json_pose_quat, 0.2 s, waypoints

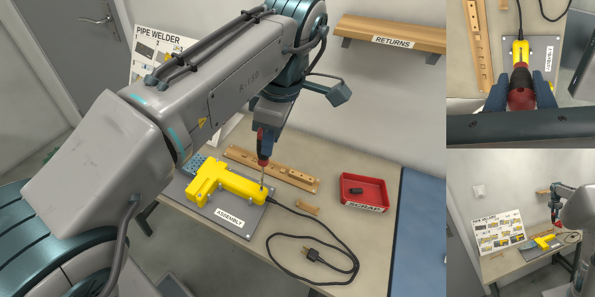R 490 -37 221, 0 0 -100, -96 -28 0, 31. Camera 192 -193 567, 49 46 -74, 67 -74 -3
{"arm": {"position": [0.490, -0.037, 0.221], "rotation": [0.002, -0.801, 0.598, 0.001], "gripper": 0.031}}

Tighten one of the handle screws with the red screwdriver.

{"arm": {"position": [0.489, -0.037, 0.218], "rotation": [0.000, -0.607, 0.794, 0.004], "gripper": 0.022}}
